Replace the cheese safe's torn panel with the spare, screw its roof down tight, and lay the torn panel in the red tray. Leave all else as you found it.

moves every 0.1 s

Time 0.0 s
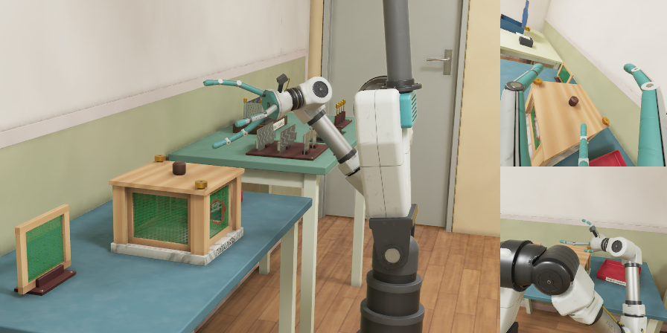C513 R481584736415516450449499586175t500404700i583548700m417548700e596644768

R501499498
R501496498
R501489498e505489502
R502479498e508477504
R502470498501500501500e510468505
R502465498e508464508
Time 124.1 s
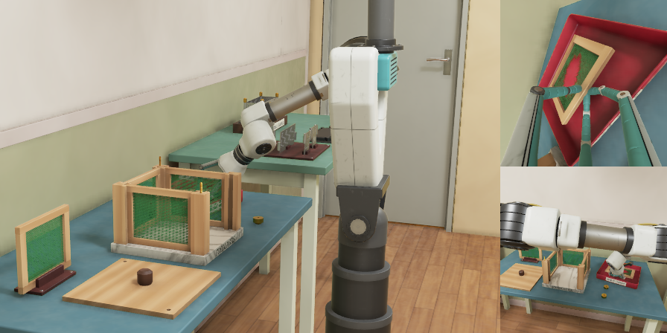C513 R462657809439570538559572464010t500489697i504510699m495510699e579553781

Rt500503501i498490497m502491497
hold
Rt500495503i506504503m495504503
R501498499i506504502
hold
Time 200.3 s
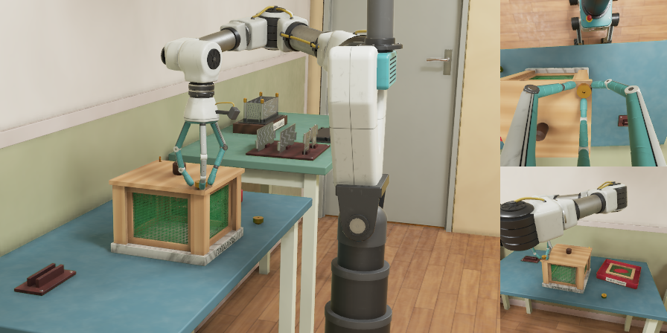C513 R472615691500600500423500437037t500475699i521512699m478513700e515529766

R501499499500501500500t500504500i496498500m505497499
R501499499500502500500
R501499499500504500500t500504500i496498500m505497500
R501499498500506500500t500504500i496497500m503498500e502497500
R501499498500512500500t500504500i501500500m504498500
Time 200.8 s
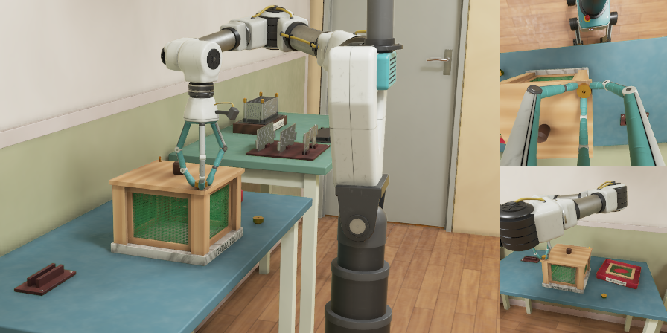C513 R472615690500600500419500441027t500481699i517510700m483510700e515529766

R501499499500521500500t500504500i501500500m499500500
R501499499500538500500t500504499i493496498m507496498
R501499499500553500500t500513495i480489493m518488493e502497500
R500499498500564500500t500514495i479488493m521487492
R500499498500568500500t500516494i477488491m523486490
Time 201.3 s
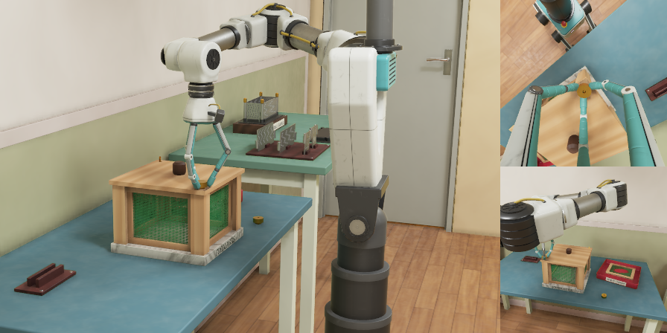C513 R472616691500600500400500502023t500483699i517509699m485508699e515527766

R500498498500570501500t500517494i475487490m524487490e503496501
R500498498500570501500t500518493m525487489
R500498498500570501500i474487489
R500498498500570500500t500521492i471485487m528485487e503495501
R500498499500570500500t500523491i468483485m532483485
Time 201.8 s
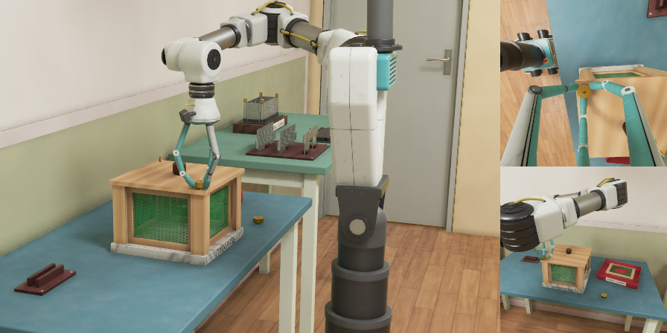C513 R472616690500600500449500586022t500483698i516509699m485508699e515525765

R500498499500570500500t500525491i466482484m533482484
R500498499500570500500e503494500
R500498499500570500500
R500498499501570500500m533483484
R500498500501570500500e503495501
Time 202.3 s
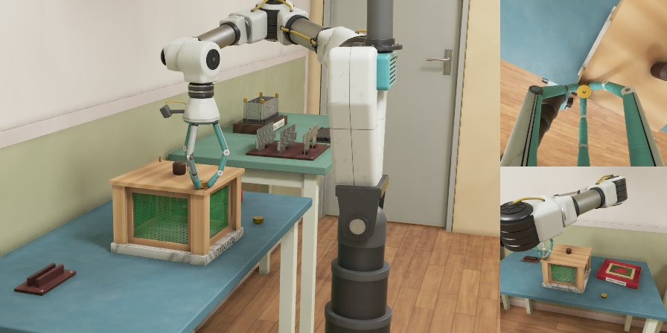C513 R472616690500600500545500589022t500484698i516509699m485508699e515523765

R500498500501570500500
R500498500500568501500e504493500
R501498500500555501500
R501498500500541501500
R501498500500530500500
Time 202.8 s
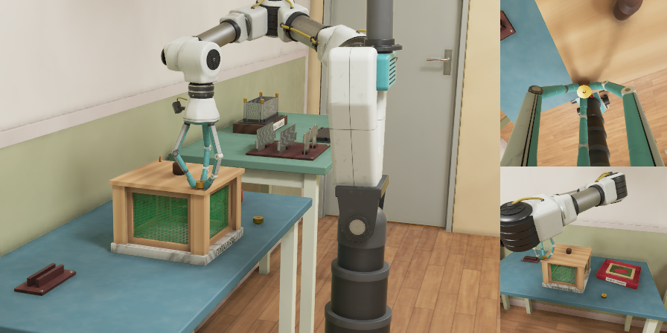C513 R472616690500600500596500528022t500484698i516509699m485508699e515520764

R501498500500525500500
R501498500500524500500
R501498500500522500500
R501498500500518500500
R502498500501514500500e502495500
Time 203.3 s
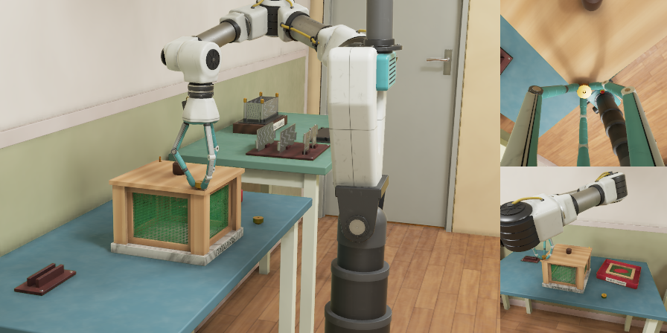C513 R471616690500600500600500496022t500484698i516509699m485508699e515520764

R502498500501511500500
R502498499501509500500t500524491m535484484
R502498500500508500500
R502498500500509500500
R502498500500513500500
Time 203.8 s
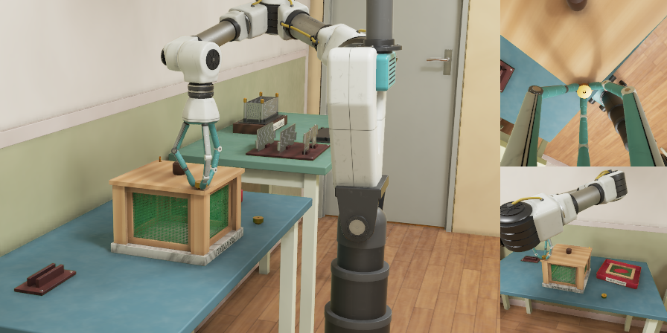C513 R471616690500600500598500482022t500484698i516509699m485508699e515519764

R502498500500519500500
R502498499500523500500
R502498500500524500500i464482483m533482484
R502498500501519500500
R502498500501514500500i463484483m531480484
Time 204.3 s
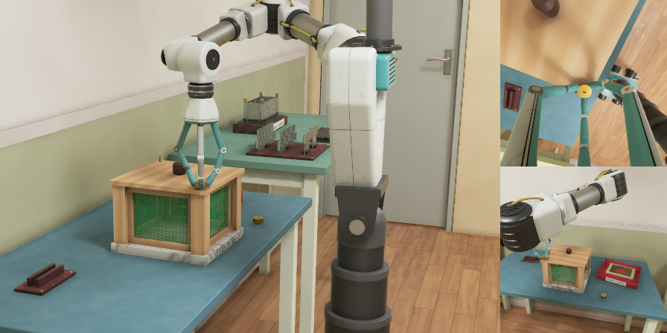C513 R471616690500600500589500454022t500484698i518507699m487510699e516518764

R502498500501511500500
R502498500500509500500
R502498500500509500500t500523491i462485483
R502498499500508500500
R502498499500508500500i462486483m530479484e502497500
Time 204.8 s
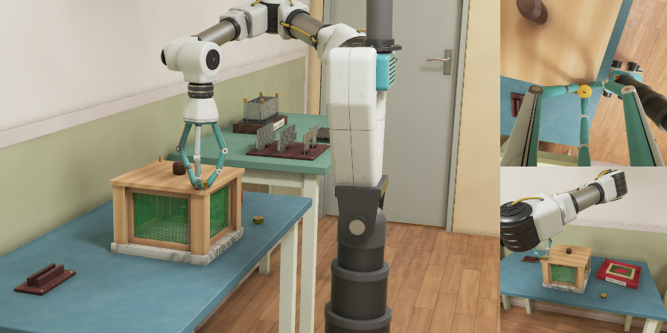C513 R471616690500600500582500442022t500484698i518507699m487510699e515518763

R502498499500508500500
R502498499500509500500
R502498499500509500500
R502498499501509500500i461487482m529478484
R502498499501508500500
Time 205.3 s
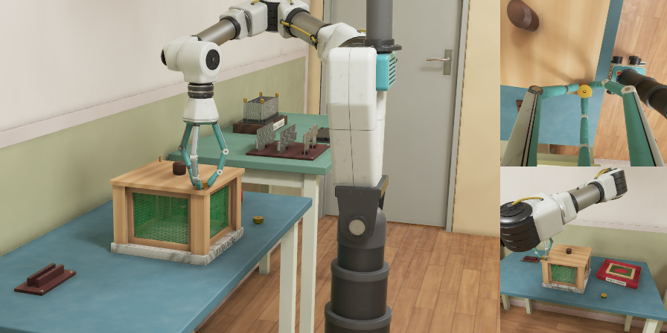C513 R471616690500600500574500433022t500484698i518508699m487510699e515517763

R502498499500508500500
R502498499500509500500i460488482m529477484
R501499499500498500500
hold
hold
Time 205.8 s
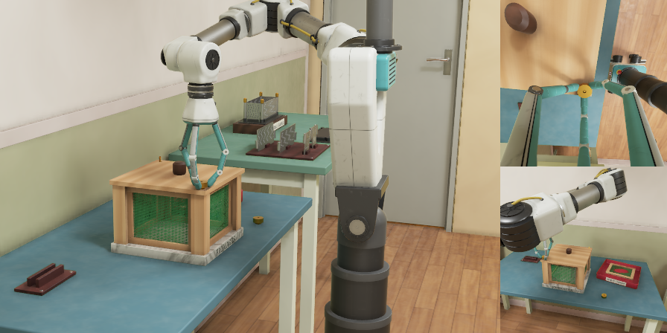C513 R471616690500600500573500431022t500484698i517508699m486509699e515517763

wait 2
R501498498t500513496i477493492m517487493
Rt500501500i498499500m502499500
R501497499t500499500i501500500m499501500
R501496499t500499500i501501500m499501500
R501492499t500499499i501501499m498501499
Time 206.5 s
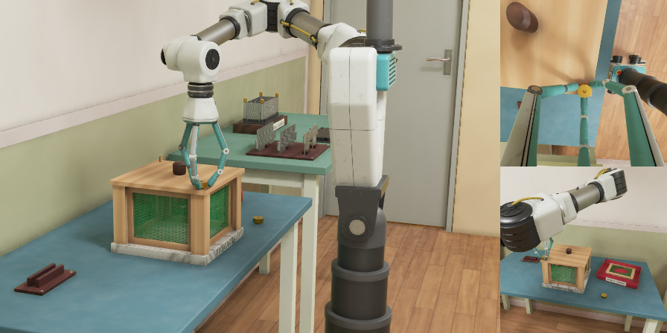C513 R471615690500600500573500432027t500482698i520509700m484510699e515517763

R502486500t500498500i501502500
R504478505500497500500t500491500i506504500m492504500
R508473515500493500500t500489501i506505500m491505501
R514476531500488500500m492504501
R521483546500484500500e556508531
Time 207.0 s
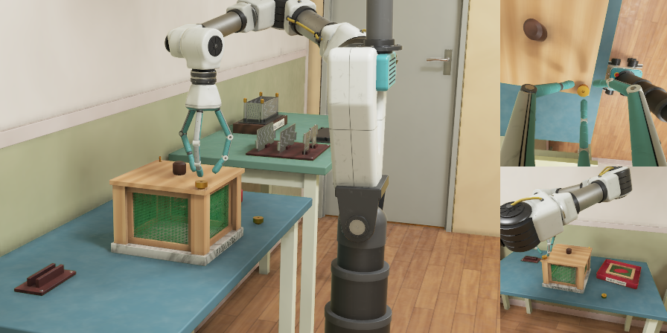C513 R473607695500600500577500437046t500471699i525514699m475515699e522515767

R525491557500481500500i501501500
R527495562501480500500
R528497562501479500500
R527497562501479500500
R527497562501479499500
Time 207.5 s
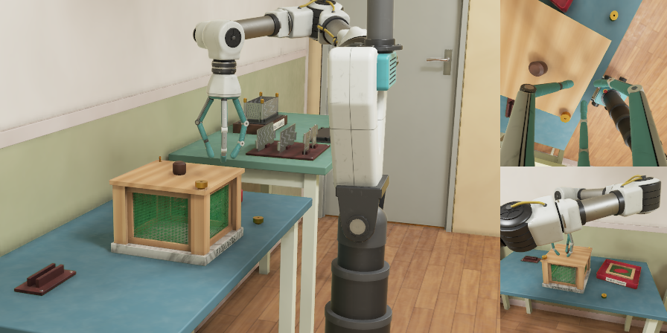C513 R484605721499600499592501461047t500470699i526515699m474515699e551525779

R527498562501479499500
R527501562501479499500
R527505562501479500500
R527511561501479500500
R526518559501479500500
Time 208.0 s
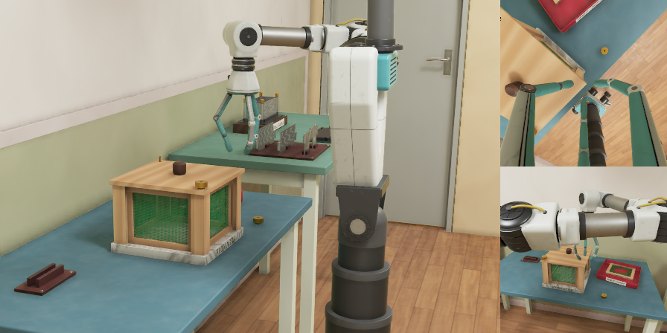C513 R495606748499600499600501490047t500470699i526515699m474515699e578539782

R525528555501479500500
R522536550501479500500e539527491
R519545542501479500500e532524491
R515551534501479500500
R511553524501480500500
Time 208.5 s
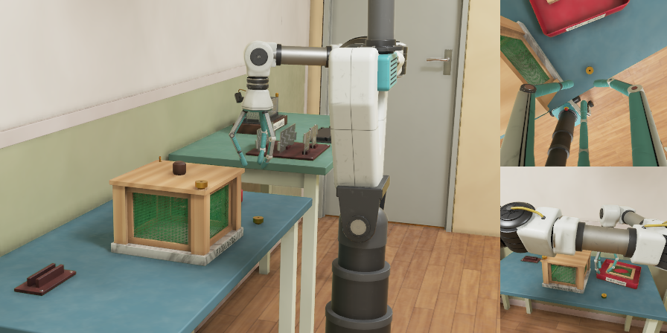C513 R504622768500600499598501521047t500470699i526515699m474515699e593549778

R508552516501482500500
R505545509501485500500
R503538505501488500500
R501529501501492501500
R501522499500495501500
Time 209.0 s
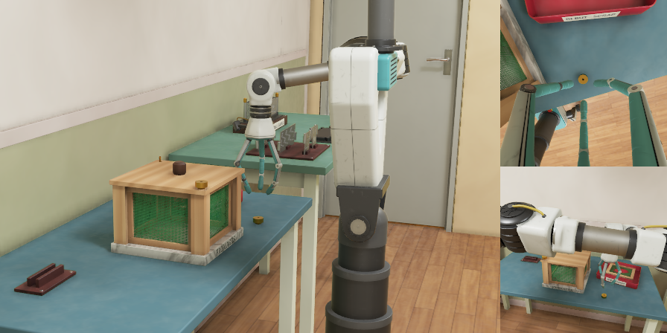C513 R506641773500600500591500541048t500470699i526515699m474515699e593550778

R501515499500497501500
R500509499
hold
R500501498
hold
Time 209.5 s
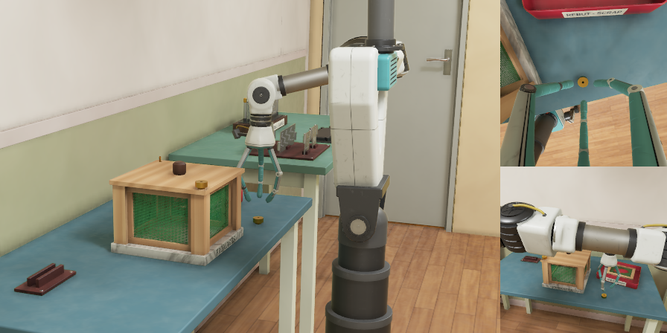C513 R506646773499600500590501543048t500470699i526515699m474515699e593550779

hold
hold
R501504499t500504500i497498500m503498500
R501511499t500506499i492495498m508495498
R500520498500500499500t500500501i499500500m501499500
R500526498t500502500i496498499m504497499
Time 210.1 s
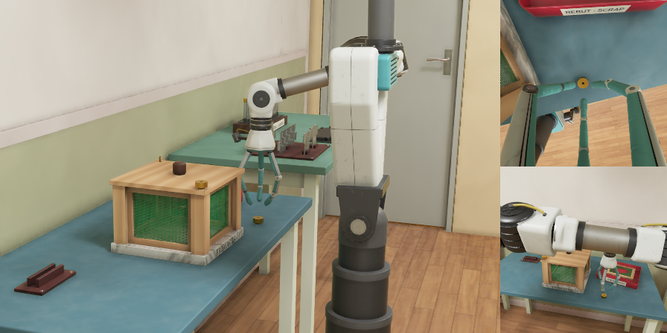C513 R506650773500600500590500543037t500474699i521512698m480512698e591549779

R500527498t500499501i502501501m498501501
R501524499t500501500
R501518499
R501514499
R500510499
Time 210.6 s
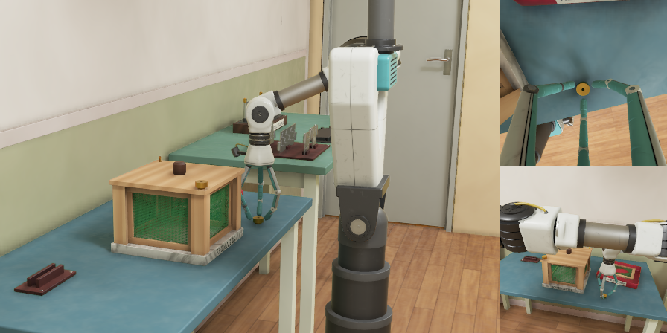C513 R506660773500600500590500543039t500474699i523513699m478513699e586548780

R500507499
hold
hold
R501499498
hold
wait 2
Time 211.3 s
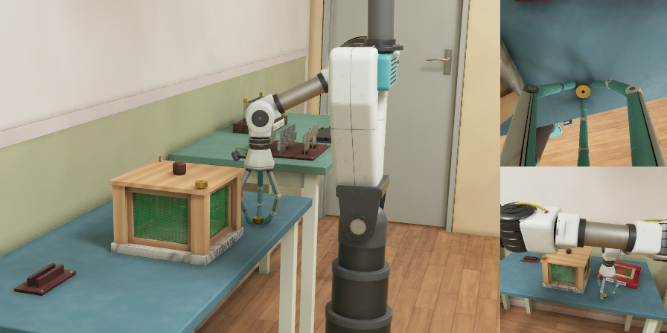C513 R506662773500600500590500543039t500474699i523513699m478513699e585548780

Rt500505500i496498500m504498500
hold
Rt500505500m504498500
Rt500505500i496498500m504498500
Rm504498500
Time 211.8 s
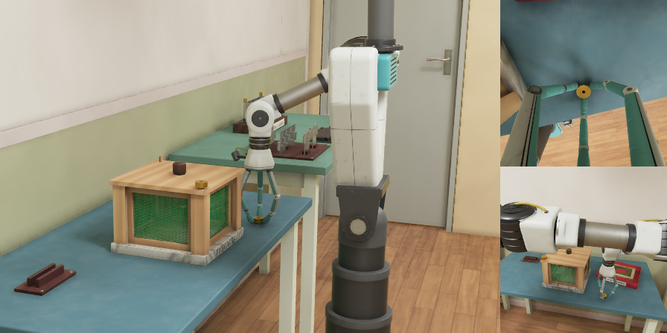C513 R506662773500600500590500543027t500481699i518510699m483510699e585548780

Rt500505500i497498500m504498500
Rt500504499i495497499m505497499
Rt500513495i483491494m516490493
Rt500521491i472484488m527483487
Rt500524491i470483486m531481485
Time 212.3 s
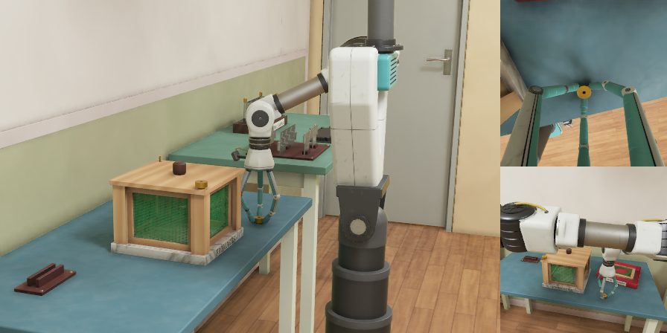C513 R506662773500600500590500543023t500484698i516509699m484510699e585548780

R500495499t500522491
R500488499t500521492
R500479499501497500500
R501471498500492500500
R500464498500486500500
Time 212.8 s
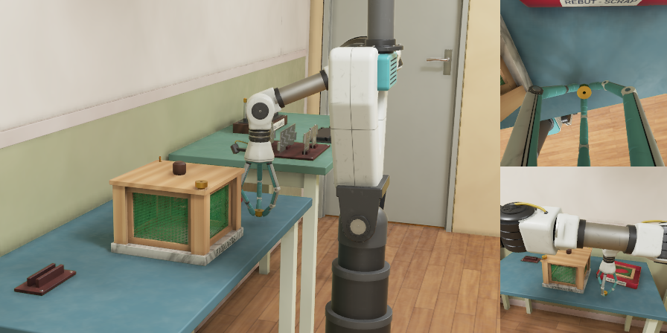C513 R506655773500600500588500548022t500484698i516509699m485510699e588548780

R498457498500481500500
R494452497500478500500
R491450497500477500500
R487450496500476500500
R484451495500476500500i470485487
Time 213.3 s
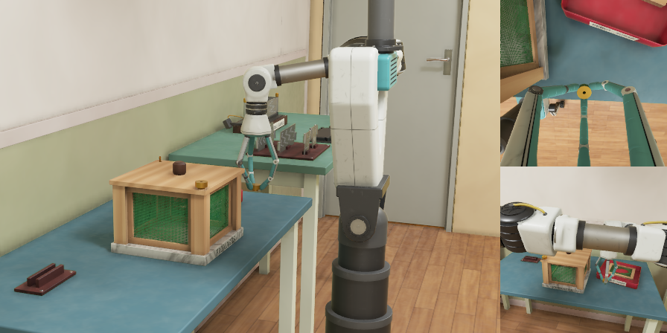C513 R503636772500600500568500573022t500484698i516509699m485510699e591548779

R480452494500476500500
R476455494501476500500
R471458493501476500500
R467461492500476499500
R464465491500476499500
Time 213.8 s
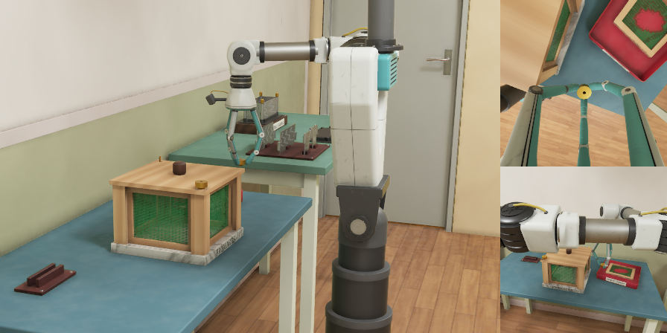C513 R491618770500600500538500592022t500484698i515509699m484510699e581543781

R461468490500476500500
R458473490500476500500
R456476490500476500500
R455480489500476500500t500520493i470485486
R453482489500476501500
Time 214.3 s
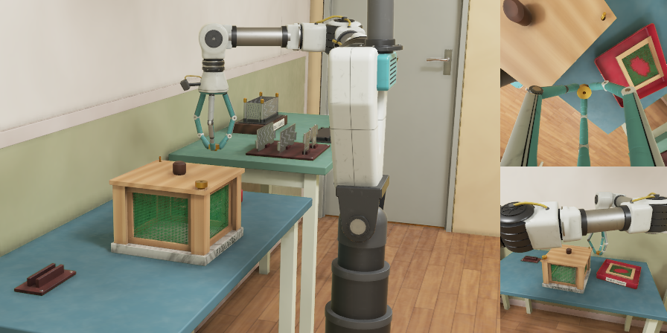C513 R473608767501600500504500600022t500484698i515509699m484510699e562535782

R453484489500476501500
R453484489500476501500
R454484489501476501500
R455485489501477501500
R458487489500478500500
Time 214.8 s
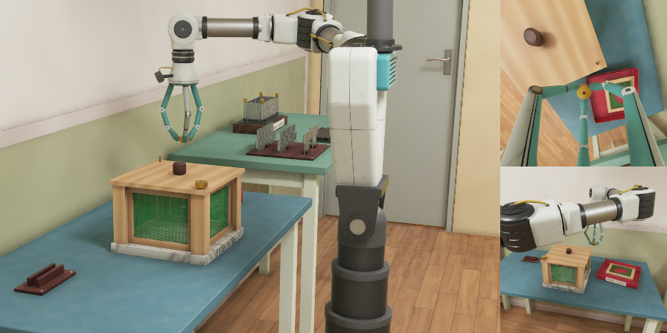C513 R453602763500600500470500595022t500484698i515510698m484510699e542530778

R461490490500480500500
R466493492500483501500
R472498493500486501500
R480501495500490501500
R489505496501493501500
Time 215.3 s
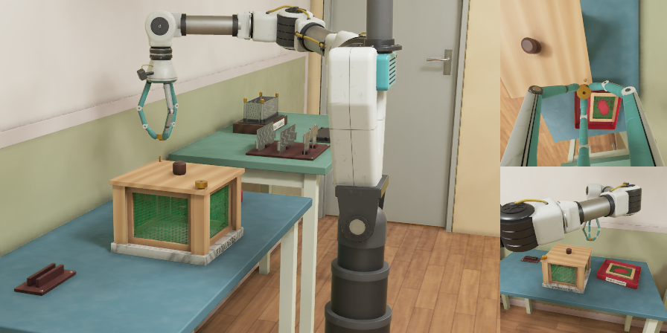C513 R440601760500600500450500586022t500484698i515510698m484510699e529529773

R495506497
hold
Rt500519494m532482485
R501499499500500500500
hold
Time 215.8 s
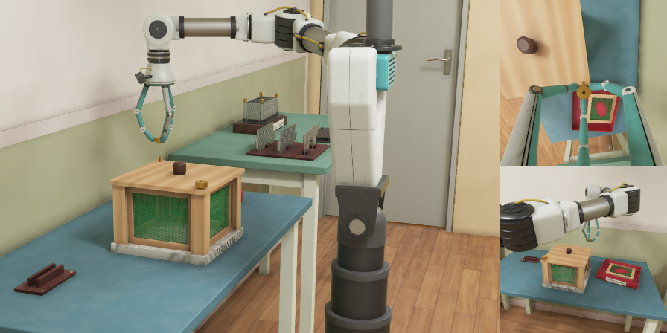C513 R439603760500600501448499585022t500484698i515509698m484509699e528530773

hold
R501503499500494500500
R502508498500487500500
R502513498500481500500
R502515499500480500500
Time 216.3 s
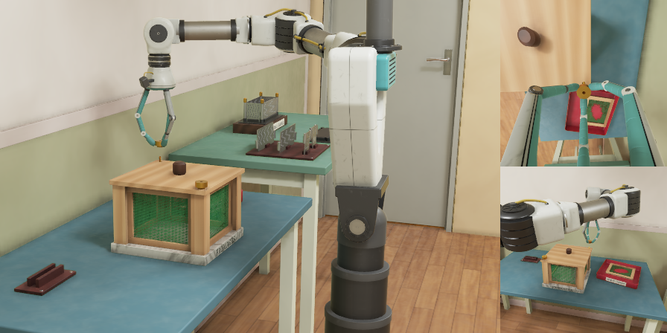C513 R439606760500600500436500577022t500484698i515509698m484509699e528531773

R501514499500485500500
R501511499
R501508498
R501506498e499500499
R501504498e499501500
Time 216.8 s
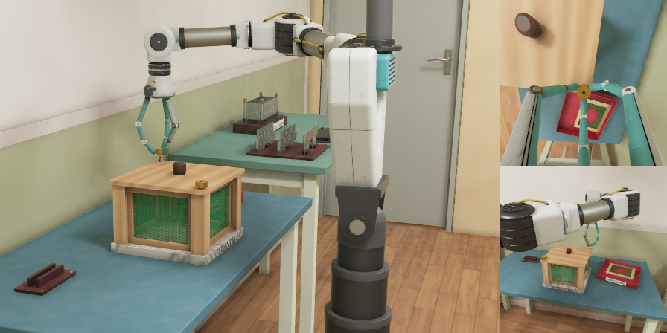C513 R439611760500600500428500570022t500484698i515509698m484509699e528533773

R501503499e500501500
R501502499
R501503499
R501502499i470486487m532482484
hold
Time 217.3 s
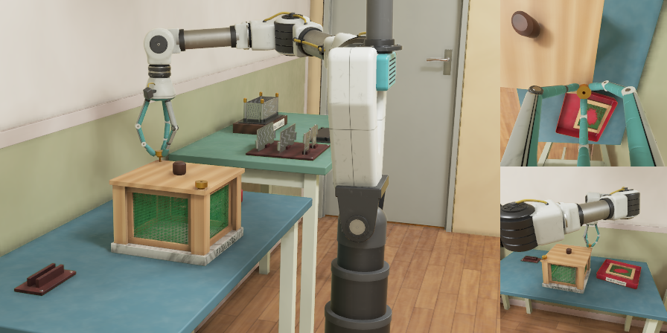C513 R439613760500600500428500570022t500484698i515509698m484509699e528533773

hold
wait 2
R501500500t499519494i471486487m531483485
R501502500t499517495i472487488m530484486
R501503500t499516495i473488489m529485486
R501503500500501500500t499516495i474489489m528485487
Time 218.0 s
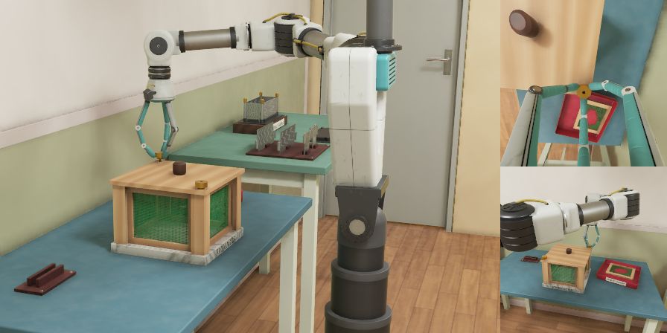C513 R439614760500600500428500570023t500483699i515509698m485509699e528534773

R501502500500508500500t499516495i474489490m527485487
R501500500500518500500t499516495i475490490m527486488
R501499500500535500500
R501498500500550500500t499516495m526486488
R501498500501561500500t499515495m525486488e500497499
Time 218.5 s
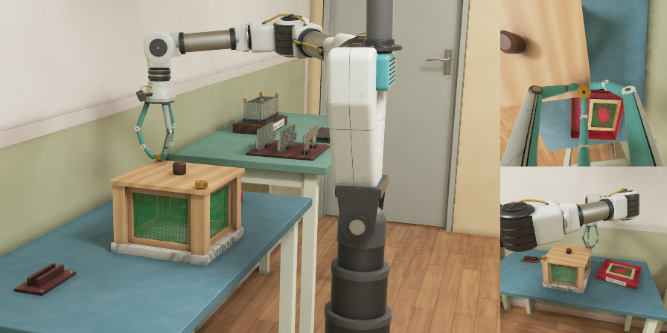C513 R439615760500600500455500589023t500483699i516508699m485510699e528534774

R501498500501566500500t499515495i475491490
R502498500501568500500t499515495
R502498500500568500500
R502498500500568500500
R502498500500568500500e499498499
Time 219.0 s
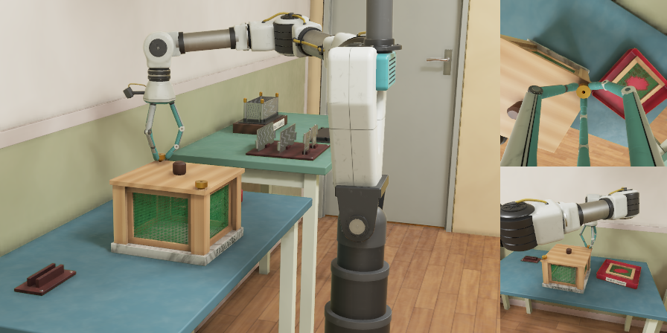C513 R439615760500600500547500588023t500482699i516508698m485509698e527533773

R502498500500568500500
R502498499500568500500
R502498499500567500500t499516495i476492491m525486489
R502498499500567500500e499497499
R501498499501568500500
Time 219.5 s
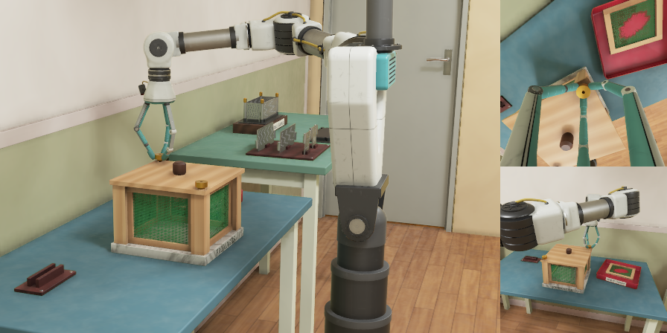C513 R439615760500600500599500511023t500482699i516508698m485508699e528532773

R501498499501568500500
R501498499500568500500
R501498499500567500500e500496499
R501498499500567500500
R501498499500567500500
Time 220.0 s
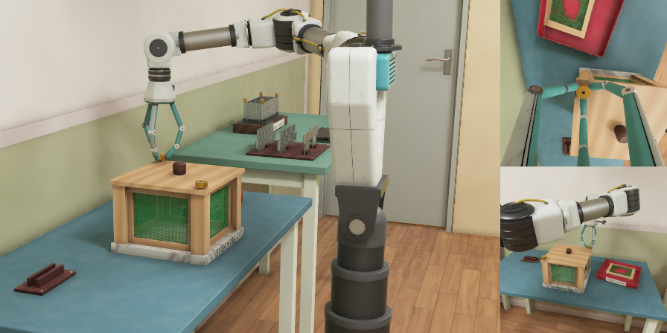C513 R439615761500600500565500424023t500483699i515509698m484509699e527530773

R501498499500567500500
R501498499500567500500
R501498499500567500500
R501498499500567500500e499497499
R501498499500567500500
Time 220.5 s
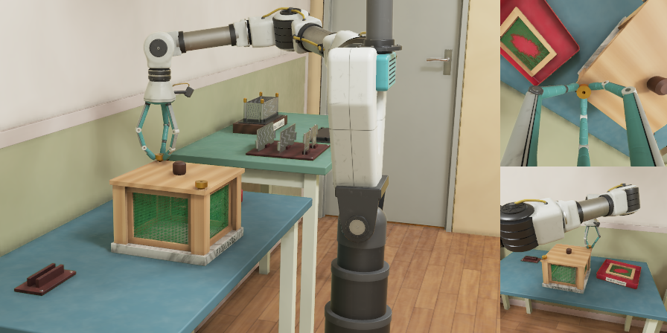C513 R439615761500600500474500404023t500483699i515509698m484509699e527529773

R501498499500567500500
R501498499500567500500
R501498499500564500500e497495498
R501498500500546500500
Rt499514496
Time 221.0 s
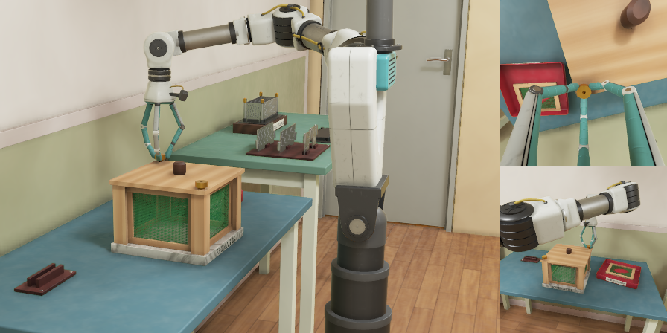C513 R439615760500600500408500461023t500483698i516509699m485510699e527527772

hold
hold
hold
R501498500501500500500
hold
hold
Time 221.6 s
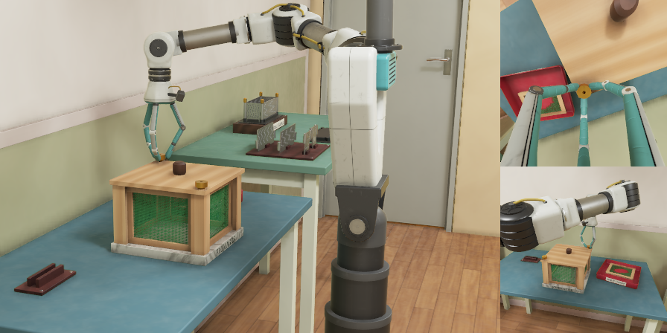C513 R439615760500600500405500469023t500483699i516509699m485510699e527527772

hold
R501498499500500500500
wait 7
R501498499500499500500t499510497i482493494m517489493
R501498500500497500500t500503499i495498498m505497498
R501498500500496500500t500499500i501500500m499500500
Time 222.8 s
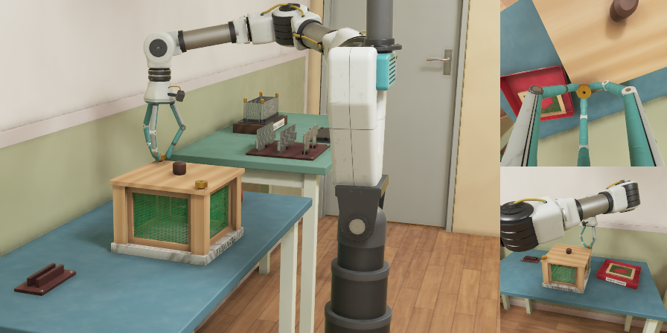C513 R439615760500600500405500469024t500483699i516510699m484510699e527527772

R501498500501492500500t500499500i501501500m499501500
R500498499501474500500t500498500i501500500m499501500
R500499498500453500500t500498500i501500500m498501500
R500499498500438500500t500496500i502501500m497502500
R501499499500432500500t500497500m498501500
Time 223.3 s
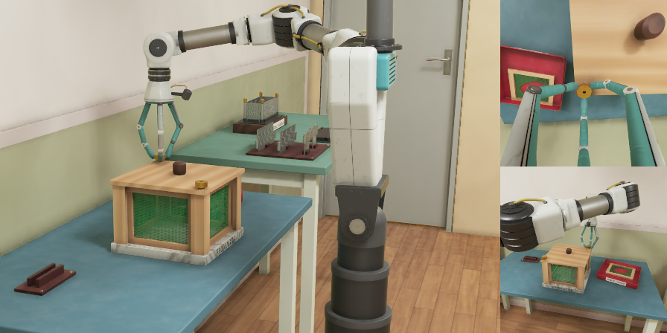C513 R439615761500600500428500431030t500479699i519511699m482512699e527528772

R501498499500430500500t500497500m498501500e501504501
R502498498500430500500t500498500m498500500
R501498498500430500500i501500500
R501498498500430500500t500499500
R501499499500429500500e499503500
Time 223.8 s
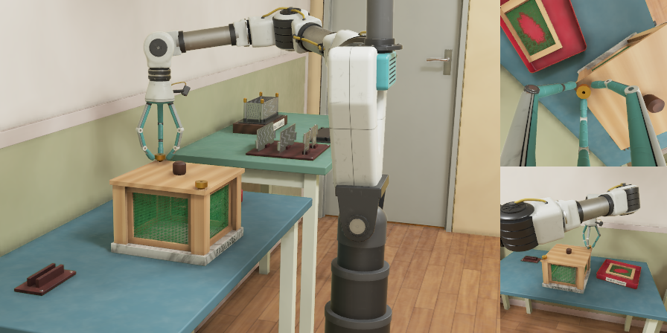C513 R439615761500600500521500402036t500476699i521512699m479512699e527530773

R500499499500429500500
R500498498500429500500
R501498498500430500500
R501498499500430500500
R502499499500430500500
